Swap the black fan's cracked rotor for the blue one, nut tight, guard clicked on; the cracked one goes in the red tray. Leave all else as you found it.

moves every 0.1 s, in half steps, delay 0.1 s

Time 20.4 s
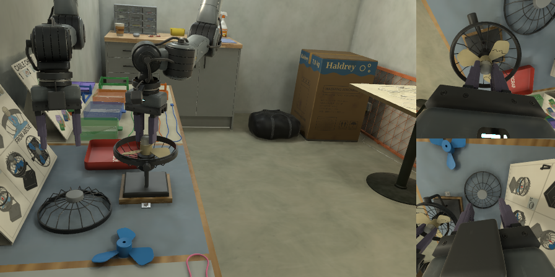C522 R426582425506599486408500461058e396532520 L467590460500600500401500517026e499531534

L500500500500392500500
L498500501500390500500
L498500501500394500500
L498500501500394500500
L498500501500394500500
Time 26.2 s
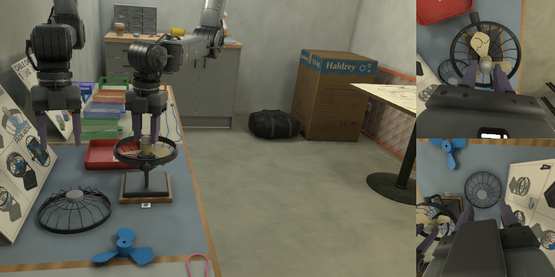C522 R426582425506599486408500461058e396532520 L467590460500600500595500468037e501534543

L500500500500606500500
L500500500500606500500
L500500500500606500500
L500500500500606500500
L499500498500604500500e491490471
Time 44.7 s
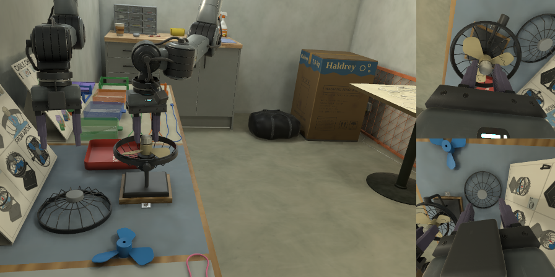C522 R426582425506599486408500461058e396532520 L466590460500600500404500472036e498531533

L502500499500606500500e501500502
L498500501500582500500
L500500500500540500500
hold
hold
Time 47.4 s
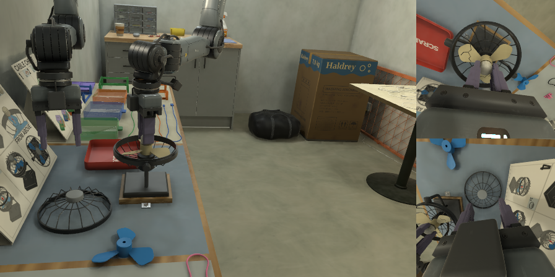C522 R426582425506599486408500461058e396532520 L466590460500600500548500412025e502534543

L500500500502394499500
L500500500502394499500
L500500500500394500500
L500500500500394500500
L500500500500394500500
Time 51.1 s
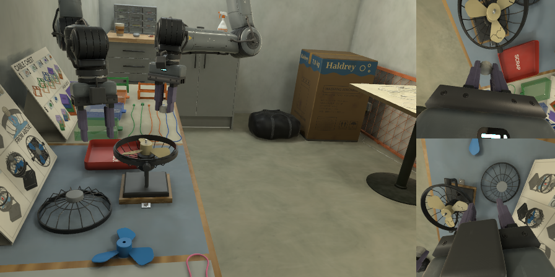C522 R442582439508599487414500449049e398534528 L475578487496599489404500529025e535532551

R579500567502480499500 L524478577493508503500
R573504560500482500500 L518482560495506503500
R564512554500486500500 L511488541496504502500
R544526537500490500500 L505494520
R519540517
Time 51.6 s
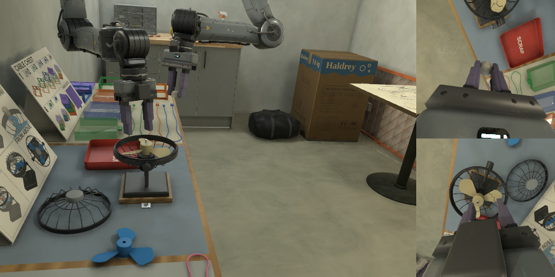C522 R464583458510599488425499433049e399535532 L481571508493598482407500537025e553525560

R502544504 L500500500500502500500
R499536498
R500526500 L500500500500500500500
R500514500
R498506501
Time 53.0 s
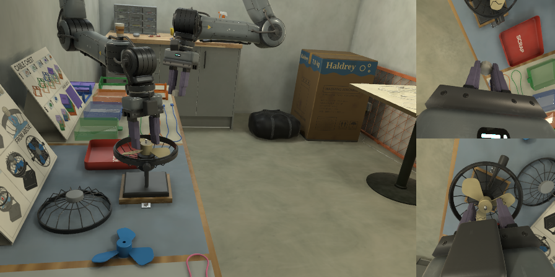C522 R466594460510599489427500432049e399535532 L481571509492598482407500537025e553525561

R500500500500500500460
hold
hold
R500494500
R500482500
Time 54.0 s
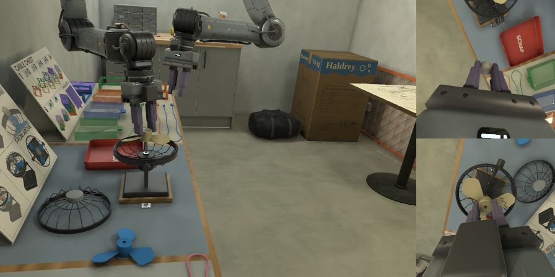C522 R466584460511599489427500431030e399535533 L481571509492598482407500537025e553525561

R460488559500492500500
R448500576501490502500
R445502580501490502500
R445500580500490500500
R443500580500490500500
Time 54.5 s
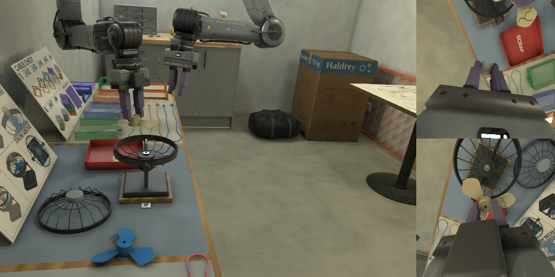C522 R453580479511599490433500426030e388537548 L481571509492598482407500537025e553525561

R444504582500490500500
R444510582500488500500
R448526576500490500500
R452546567500492500500
R463564553502494499500
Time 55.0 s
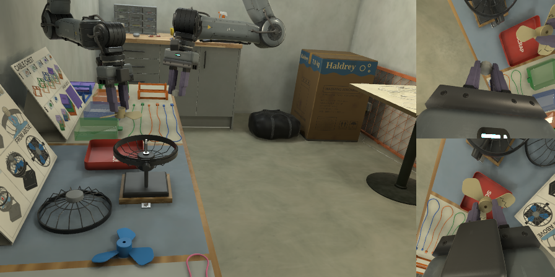C522 R438585500512599490440500420030e370532568 L481571509492598482407500537025e553525561

R475582536
R487586519
R494580505
R498564501 L500500500
R501542502
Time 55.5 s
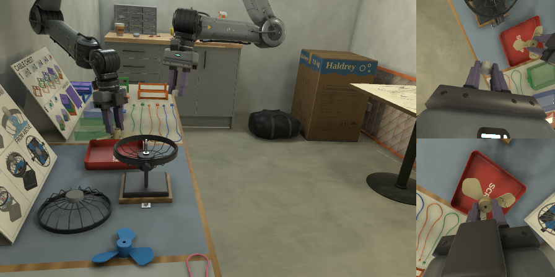C522 R433606507513599492442500419030e360529569 L481571509493598482407500537025e553525561

R501522502
R499508498
hold
R500500500
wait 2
R500510500
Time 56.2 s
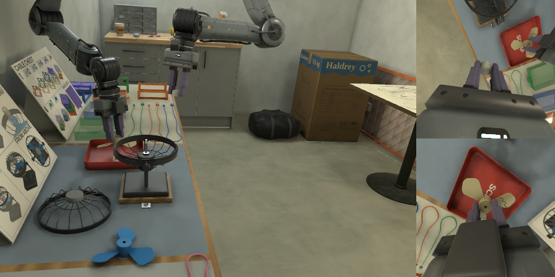C522 R434610507513599491442501419030e360529567 L481571509492598482407500537025e553525561

R500522500499500503500
R500534500
R500542500500500500500
R500536500
R500524500
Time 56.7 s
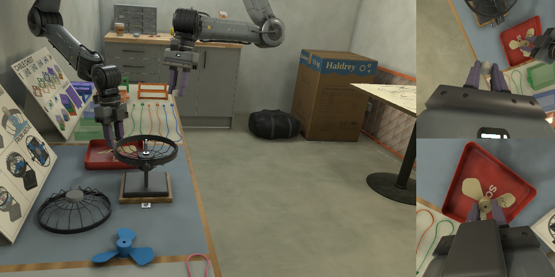C522 R434618507512599491442500419030e361530564 L481571509492598482407500537025e553525561

R500514500
R500508500
hold
hold
hold
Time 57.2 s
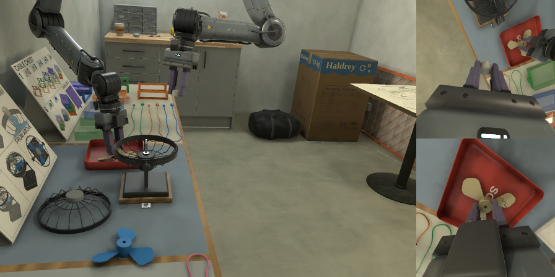C522 R433622507512599491442500419030e362531563 L481571509492598482407500537025e553525561

R500500500500500500519
hold
hold
hold
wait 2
R500492500
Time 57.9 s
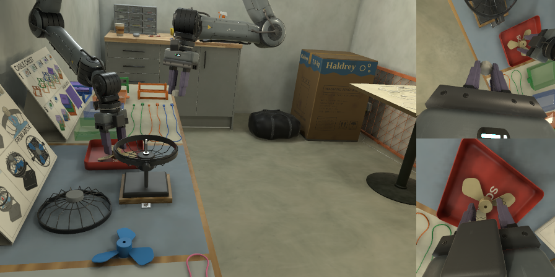C522 R433622507512599491442500419049e362531563 L481571509492598482407500537025e553525561

R500480500
R500460500
R500434500
R501414497
R504402489
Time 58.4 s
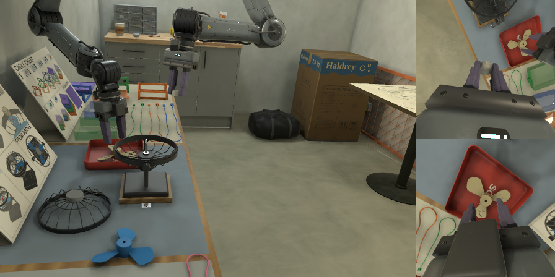C522 R434610507512599491442500419049e360529566 L481571509492598482407500537025e553525561

R508400476
R514404460
R521416441500504500500
R525432422499512498500
R527452407496516497500
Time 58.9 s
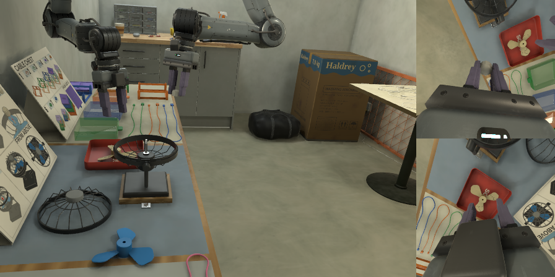C522 R437585497513599491440500420049e370531571 L481571509493598482407500537025e553525561

R530468401496516497500
R530478397496516497500
R532484396496516497500
R530488397496516497500
R530488397496514497500
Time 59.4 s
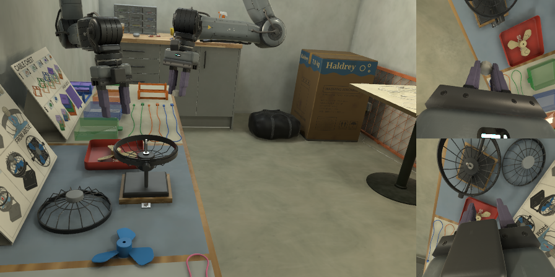C522 R445578469514598486428500430049e388536554 L481571509493598482407500537025e553525561

R530488397496514497500
R529488395496516497500
R530488397496516497500
R530486397495516498500
R530486397495516498500
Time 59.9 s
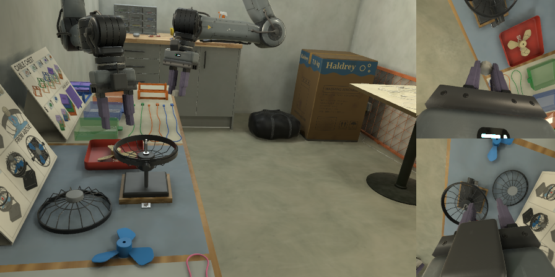C522 R453575443514597482420500440049e400534530 L481571509493598482407500537025e553525561

R530488397496516497500
R532488396495516498500
R531488394494516496500
R528488400495514498500
R525488408495514498500
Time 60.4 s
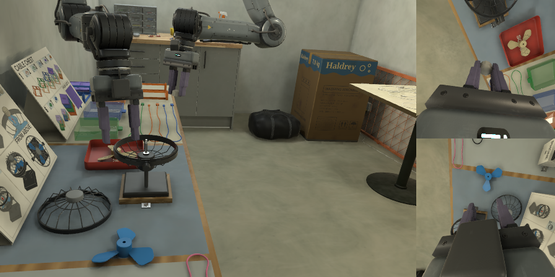C522 R462571412512596476411500454049e409523506 L481571509493598482407500537025e553525561

R522490425496512497500
R515494448497508499500
R508498470497504499500
R504500485
R502500495500502500500
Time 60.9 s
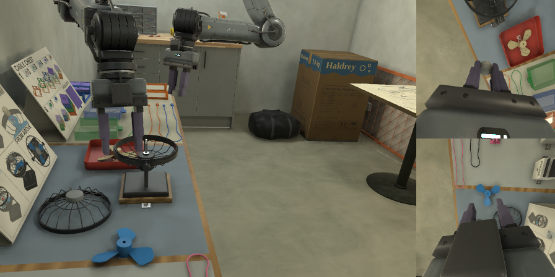C522 R467569397511596473408500461049e416509490 L481571509492598482407500537025e553525561

R501498497
hold
hold
R500502500
R500508500e500508500 L500506500e500506496
R500516500e501518502 L500516500e500516496
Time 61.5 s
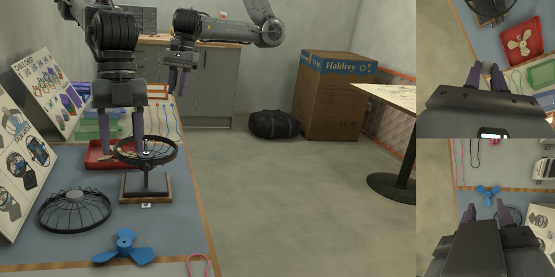C522 R467569396511596473408500462049e417508490 L481571509492598482407500537025e553525561

R498528501e499530503 L500528500e501528497
R500538500e500538500 L500538500e498538501
R500548500e500542500 L500548500e493546508
R500552500e500540500 L500554500e489548514
R500548500e500540500 L500548500e493544508
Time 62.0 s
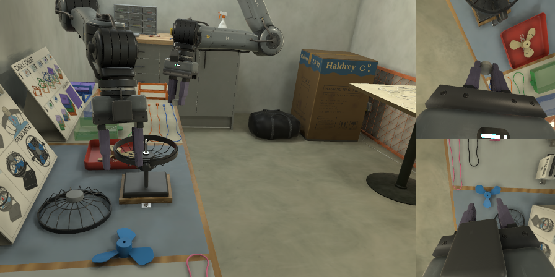C522 R467578396511596473408500462049e417516490 L481580509492598482407500537025e552533562

R500540500e500540500 L500540500e500540500
R502538499e500540500 L502538499e500540500
R500538500e498542501 L500538500e502540499
R498540501e498542501 L498540501e503540496
R500542500e500542500 L500540500e499540498
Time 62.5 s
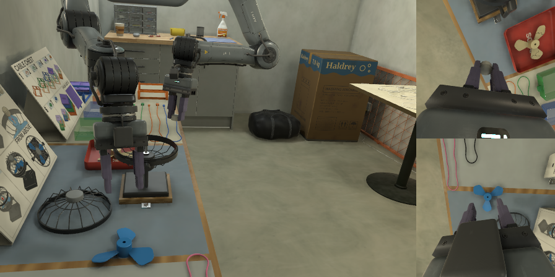C522 R467589396511596473408500462049e417527489 L481591509492598482407500537025e552545563

R502542499e500540500 L500540500e496542502
R500540500e500540500 L500540500e498542501
R500540500e501542502 L500540500e500540500
R500538500e499542503 L500538500e503540496
R500540500e498542501 L500540500e499540498
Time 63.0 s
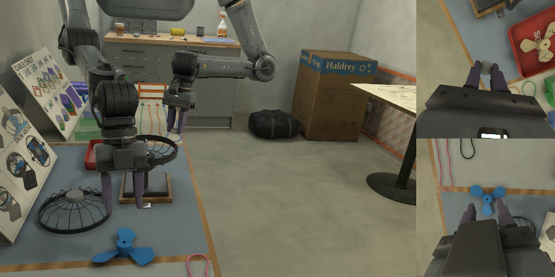C522 R467602396511596473408500462049e417538489 L481603509492598482407500537025e552556563

R499540498e498542501 L502540499e499540498
R500540500e500542500 L500540500e502540499
R500536500e499544503 L500536500e505538493
R500528500e499544503 L500528500e512534483
R500516500e498528501 L500516500e510520489
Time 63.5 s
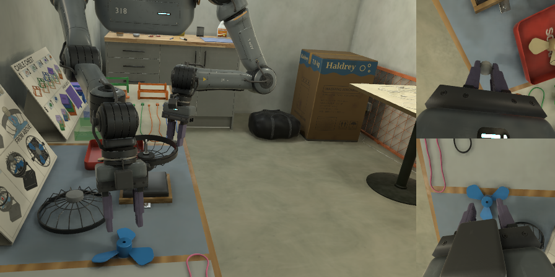C522 R467612396511596473408500462049e417550490 L481614509493598482407500537025e552567562

Le501506497
hold
hold
hold
hold
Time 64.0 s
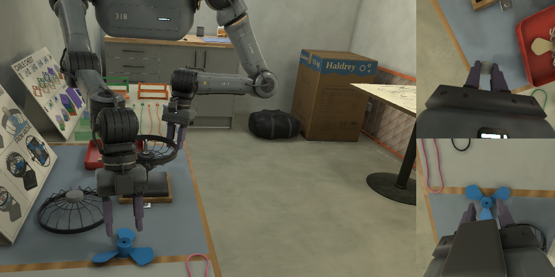C522 R467614396511596473408500462049e417553490 L481616509492598482407500537025e553570560

R500508500
R499518498
R497526499
R497530499
R498526501
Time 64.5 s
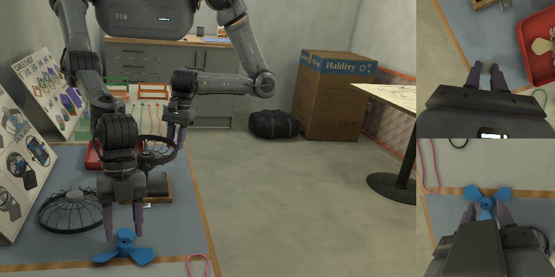C522 R467619396511596473408500462049e417552489 L481616509492598482407500537025e553569560

R498518501
R500510500
R499506498
hold
hold
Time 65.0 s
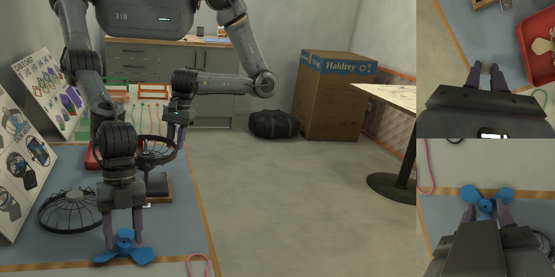C522 R467622396511596473408500462049e417551488 L481616509492598482407500537025e553569560

hold
R500500500498498501460
R500500500498498501460
R500500500500500500460
R500500500
R500500500500500500461
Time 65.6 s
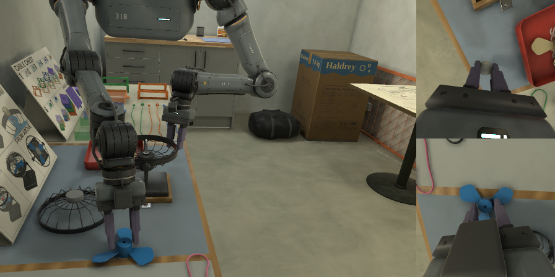C522 R466622396511595472408499461039e417552489 L481616509492598482407500537025e553570560

hold
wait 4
R500498500 L500498500
R500490500e501492502 L500490500e500490500
R500476500e501478502 L500478500e499478503
R502464499e500464500 L500466500e497466504
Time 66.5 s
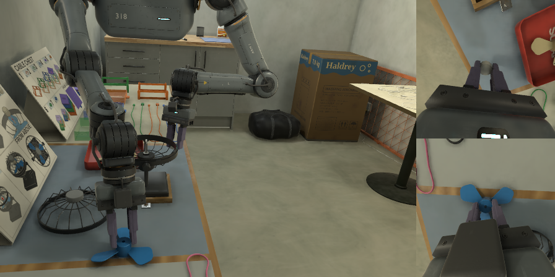C522 R466621396511595472408499461029e417551489 L481615509492598482407500537025e554569560

R500458500e500460500 L500456500e501458497
R500448500e499462503 L500448500e508452489
R500450500e499462503 L500450500e508454489
R500458500e500460500 L499456498e501458497
R500462500e500460500 L500460500e498460501
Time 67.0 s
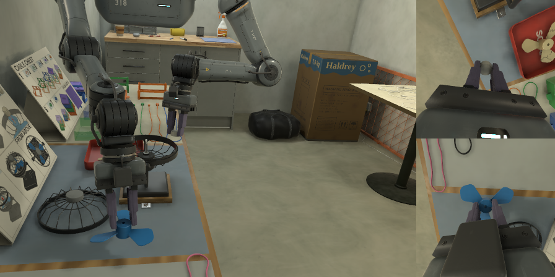C522 R467609396511595472408499461029e417541489 L481603509493598482407500537025e555557559

R500458500e500460500 L500460500e500460500
R500460500e500460500 L500462500e498460501
R500462500e500460500 L500462500e498460501
R500460500e500460500 L498460501e500460500
R500458500e498460501 L500458500e501458497
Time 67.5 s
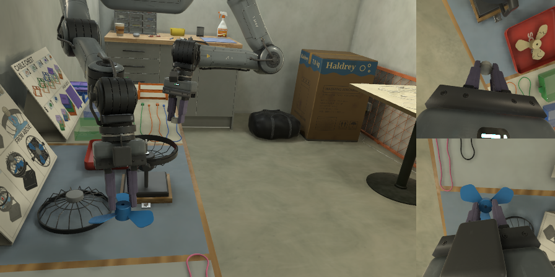C522 R466598396511595472408499461029e417530489 L481592509492598482407500537025e555546559

R500460500e500460500 L502460499e500460500
R500462500e500460500 L500460500e499460503
R500462500e500460500 L498460501e498460501
R500460500e500460500 L500462500e498460501
R500460500e500460500 L500460500e498460501
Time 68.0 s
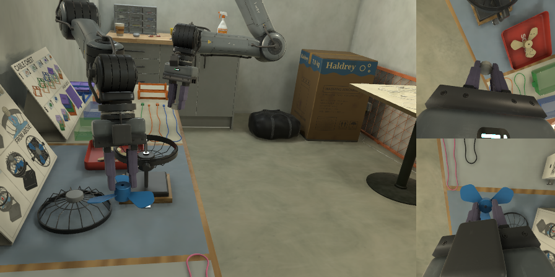C522 R467587396511595472408499461029e417519489 L481581509492598482407500537025e555535559

R500462500e500460500 L500460500e499460503
R500466500e500458500 L500466500e495464507
R500476500e501462497 L500478500e489472514
Re502480499 Le491486509
R500498500
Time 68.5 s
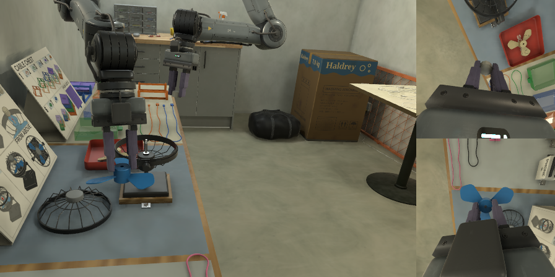C522 R467578396511595472408499461029e417508489 L481571509492598482407500537025e554525560

hold
hold
hold
R500502509
R500506522501500497500
